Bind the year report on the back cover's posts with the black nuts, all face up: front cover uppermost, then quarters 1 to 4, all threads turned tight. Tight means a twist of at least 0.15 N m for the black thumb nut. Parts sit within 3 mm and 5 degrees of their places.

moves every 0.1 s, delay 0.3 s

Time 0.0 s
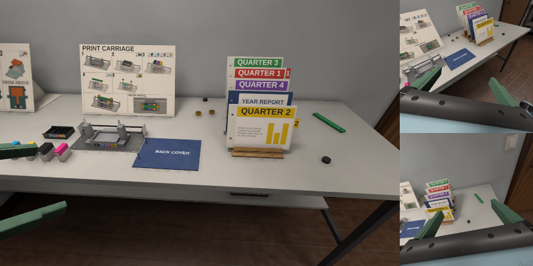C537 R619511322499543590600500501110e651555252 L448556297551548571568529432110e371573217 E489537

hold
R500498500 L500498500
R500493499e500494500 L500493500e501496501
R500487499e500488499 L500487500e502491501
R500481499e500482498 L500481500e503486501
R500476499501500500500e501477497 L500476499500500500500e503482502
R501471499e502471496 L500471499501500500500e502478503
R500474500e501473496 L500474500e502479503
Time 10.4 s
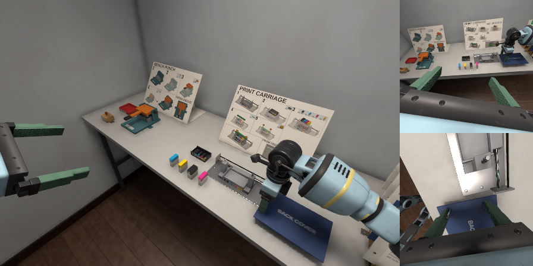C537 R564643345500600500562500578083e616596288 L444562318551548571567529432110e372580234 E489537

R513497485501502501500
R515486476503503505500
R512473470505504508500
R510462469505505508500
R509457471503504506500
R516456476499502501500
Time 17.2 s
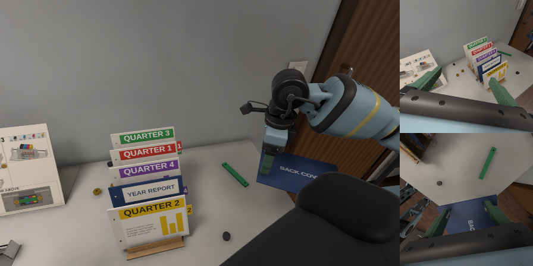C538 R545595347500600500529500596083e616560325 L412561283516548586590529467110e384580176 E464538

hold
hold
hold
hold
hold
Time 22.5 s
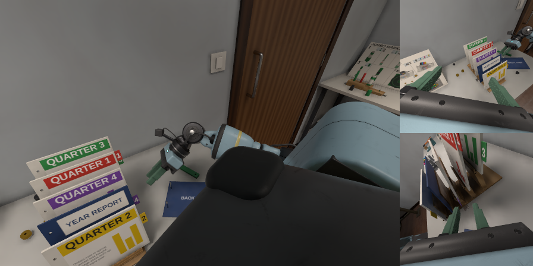C539 R461624346429556458471531591030e571599340 L401561254491548587596529494110e404580143 E447538

R493488498492498517500
R493488498492498517500
R494487498493498518500
R494487498493497518500
R496491498494498513500
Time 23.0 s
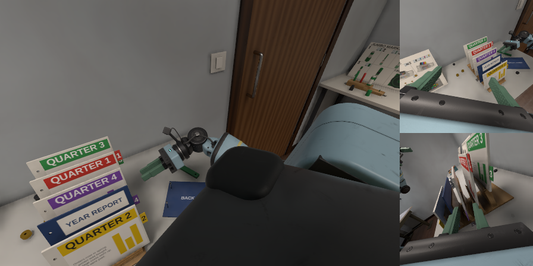C539 R457617345418524448457533584030e568608332 L401561254491548587596529494110e404580143 E447538

R498496499497499506500
hold
hold
hold
R491499492
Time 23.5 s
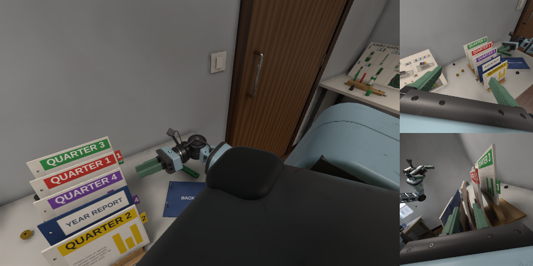C539 R455612345417500444447531579030e561615326 L401561254491548587596529494110e404580143 E447538

R482498486500499500500
R479498484
R481499486
R482500488
R484500490
R490500493
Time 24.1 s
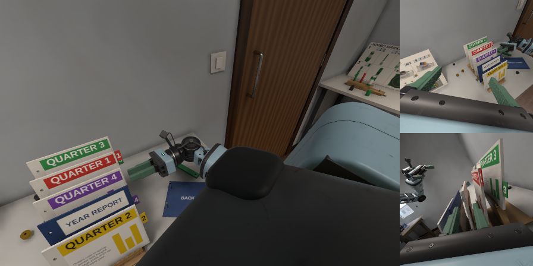C539 R450612340418500443446531578030e558616325 L401561254491548587596529494110e404580143 E447538

hold
hold
R500500501500500500470
hold
R500500500
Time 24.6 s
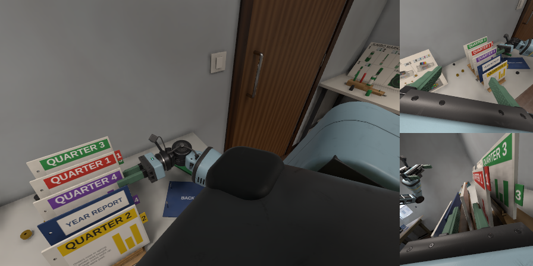C539 R443612335418500443446531579030e554617324 L402561254491548587596529494110e404580143 E447538

hold
hold
hold
R500499500
R499493501
R499486502
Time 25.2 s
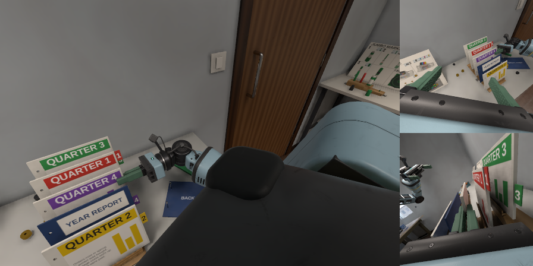C539 R443612335417500444446531579006e554617324 L401561254491548587596529494110e404580143 E447538

R501482500
R502482497
R502488497499500501500
hold
hold
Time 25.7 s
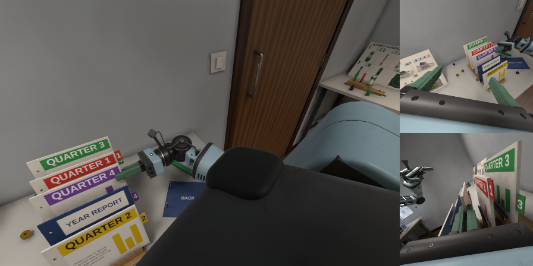C539 R443606335417501444446531579006e554616326 L401561254491548587596529494110e404580143 E447538

hold
R502491504499501500500
R505480510497501500500e502496505
R509471517495502499500e504492509
R511466523492503498500e507489512
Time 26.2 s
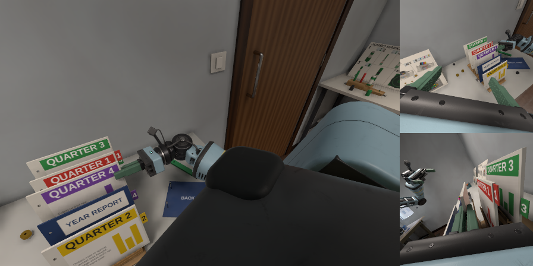C539 R444604335417500444446531578006e555615326 L401561254491548587596529494110e404580143 E447538

R515464529489505498500e510488513
R519469530486506498500e514489509
R525479528484506497500e520493503
R530489524483506497500
R536500518483506497500
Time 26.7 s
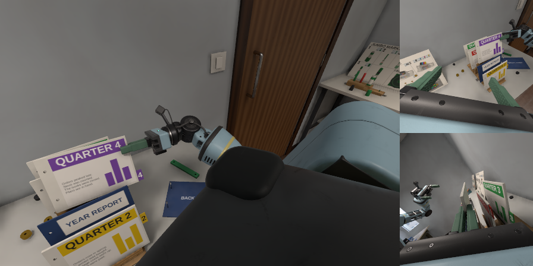C539 R448589345415497448452542577006e558611332 L401561254491548587596529494110e404580143 E447538

R542505513483506497500
R547510506484506496500
R550514502485506496500
R551517499486505495500
R550520497487505495500
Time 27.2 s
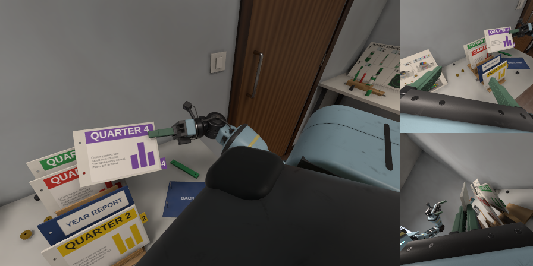C539 R468585357408489462465569563006e574608329 L401561254491548587596529494110e404580143 E447538

R548522496487505495500
R547525496486505495500
R544528496486506494500
R541532497486507492500
R536535498486507492500
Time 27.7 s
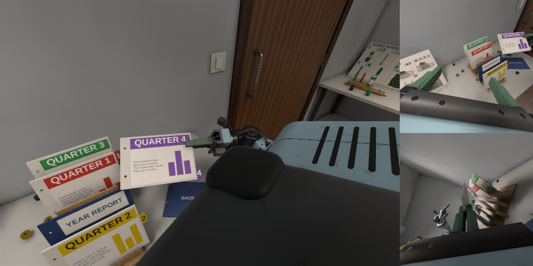C539 R495595357404491475480586546006e597606313 L401561254491548587596529494110e404580143 E447538

R530537499486508492500
R526539500486508491500
R524539500487508491500
R522538500487508493500
R522537500488507494500
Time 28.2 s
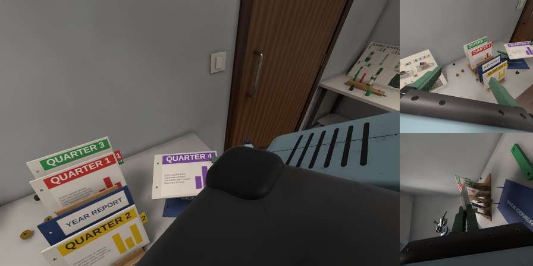C539 R514614356401501490499597523006e610602298 L401561254491548587596529494110e404580143 E447538

R518529499490505495500
R513519499493504497500
R507509499
hold
hold
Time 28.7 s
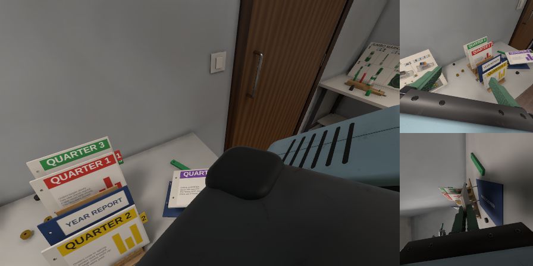C539 R525632357401513500513599502006e614599291 L401561254491548587596529494110e404580143 E447538

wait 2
R495501500
R490502500
R487502500
R487502500499500501500
R487502500499499502500
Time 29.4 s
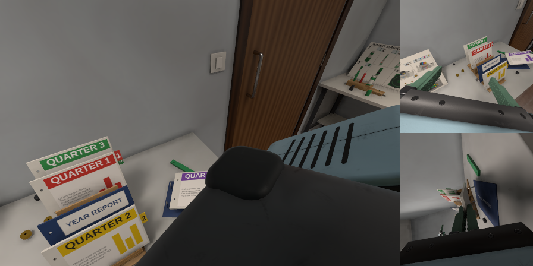C539 R525634357401514501514599500006e614600291 L401561254491548587596529494110e404580143 E447538

R489502500
R493503500
R497504500
R500504500
R501504500
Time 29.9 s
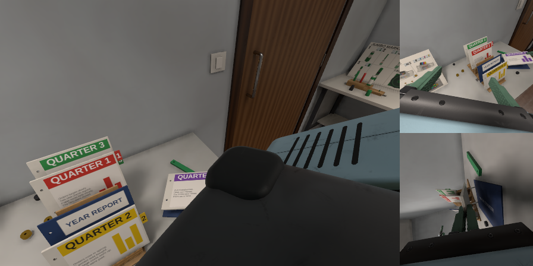C539 R519635356401512500512599499006e611602293 L401561254491548587596529494110e404580143 E447538

R500506500
R500507499500500500500
R500508500500500499500
R500509500
R499506500500500499500
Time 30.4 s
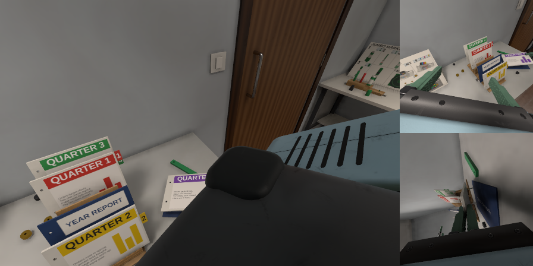C539 R518638357401512500512599499006e610604293 L401561254491548587596529494110e404580143 E447538

hold
R500499500
hold
R500499500500500500525
hold
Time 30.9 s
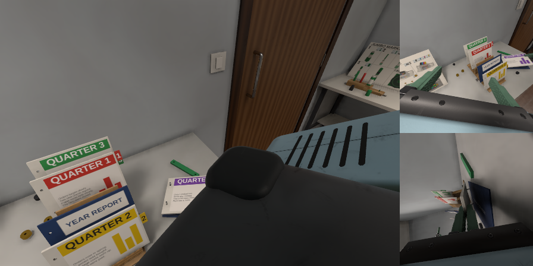C539 R518641357401514501514599500006e609604293 L401561254491548587596529494110e404580143 E447538

hold
hold
R500501500500500500500
R500504500500500494500
R500507500500500488500
R501508500500500485500e513480512
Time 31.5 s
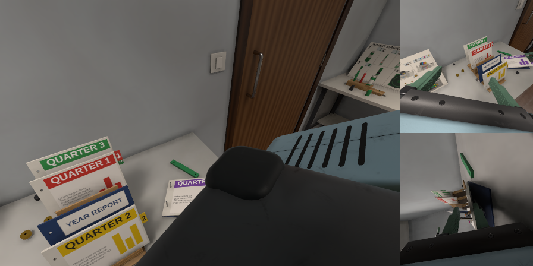C539 R518641357401515501515599500031e609604294 L401561254491548587596529494110e404580143 E447538

R501508500500501485500
R503507500500501486500
R508506500499500487500
R519503500499500492500
R529499499500500497500
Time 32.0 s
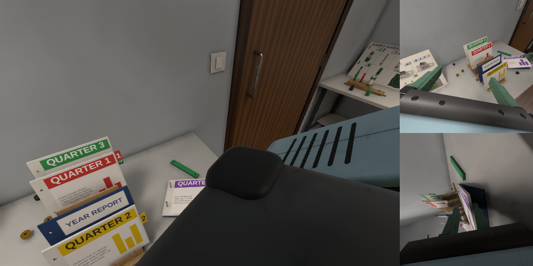C539 R518645357406534501534594500031e614596299 L401561254491548587596529494110e404580143 E447538

R531490498
R522481500501499501500
R497480502505496504500
R474482505510493507500
R463484507512491508500
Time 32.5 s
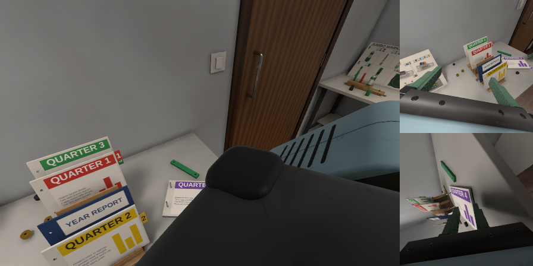C539 R529645356411546501546589499031e620587299 L401561254491548587596529494110e404580143 E447538

R461484506513490508500
R461483506513490509500
R462483505512490509500
R462483505512491509500
R462484505513491509500
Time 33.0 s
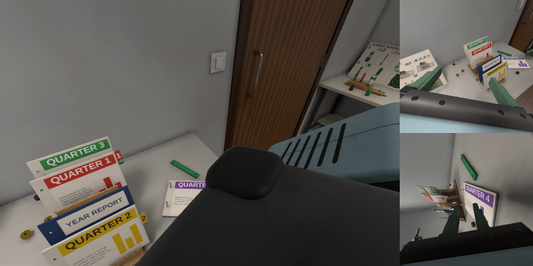C539 R518635358407536497534592520031e616592302 L401561254491548587596529494110e404580143 E447538

R462484505513490509500
R462483505512490509500
R462484505512491509500
R463484504513491508500
R462484504513491508500
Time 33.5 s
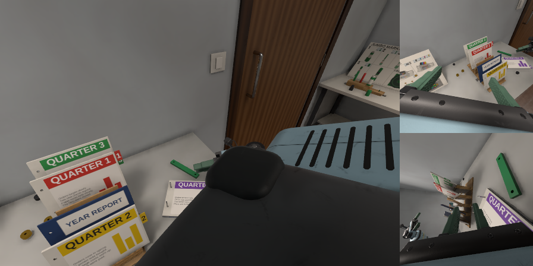C539 R497626361403521486512588546031e603602312 L401561254491548587596529494110e404580143 E447538

R463484504513491509500
R463484504512490509500
R463484504512490508500
R463484504513491508500
R462484504513491509500
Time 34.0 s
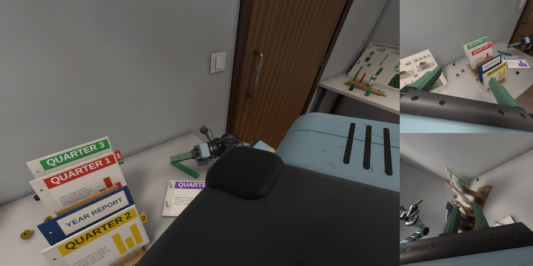C539 R477617363404509472488574566031e584609323 L401561254491548587596529494110e404580143 E447538

R463485504512491509500
R463485504512491509500
R464485504513491508500
R466486503512492508500
R473488502510493506500
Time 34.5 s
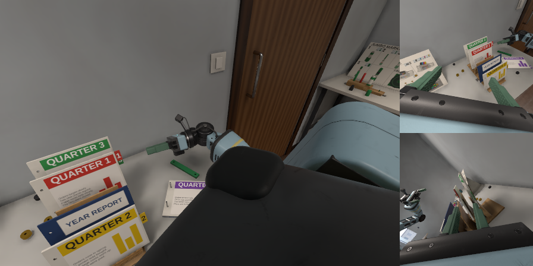C539 R457608365410502456464553576031e560610333 L401561254491548587596529494110e404580143 E447538

R480492501507495504500
R490495501504498502500
R497499500
R500500501500500500500
hold
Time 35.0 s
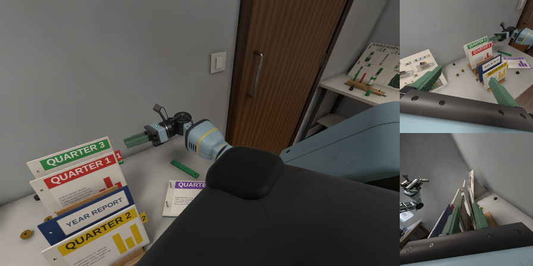C539 R442601366417500444448533579031e538603339 L401561254491548587596529494110e404580143 E447538

R500500500
R499500499
R491500494
R482500488
R479500486
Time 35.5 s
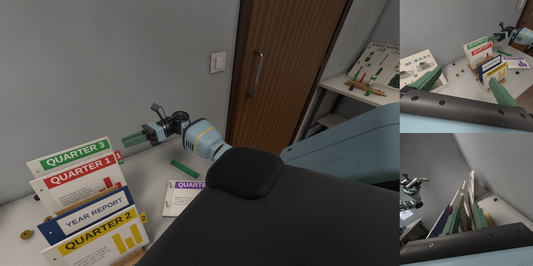C539 R440601367418500443446531578031e537602340 L401561254491548587596529494110e404580143 E447538

R481501487
R482500488
R484500489
R490500493
hold
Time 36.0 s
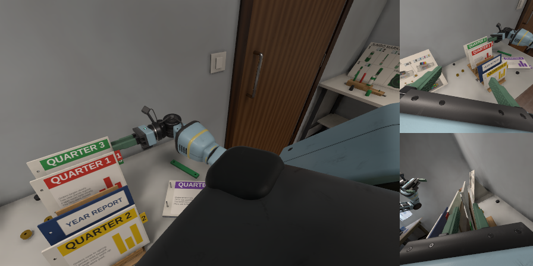C539 R433601362418500443446531578031e533604338 L401561254491548587596529494110e404580143 E447538

hold
R500500501500500500470
hold
R500500500
hold
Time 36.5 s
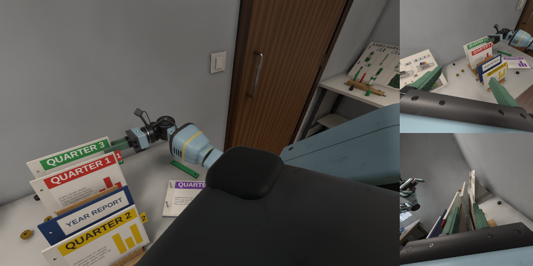C539 R427601358417500444446531579031e530604337 L401561254491548587596529494110e404580143 E447538

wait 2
R500499500
R499493501
R499486502
R501481500
R503483496
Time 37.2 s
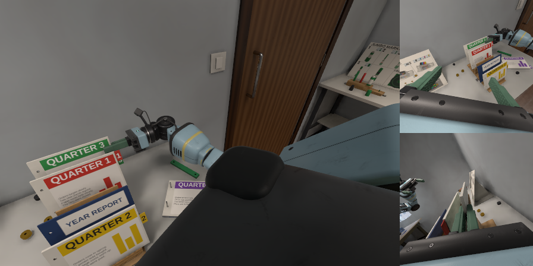C539 R427601358417500444447531579006e530604337 L401561254491548587596529494110e404580143 E447538

R502489497e502503498
R501496499
hold
R500499500
R500497501499500501500
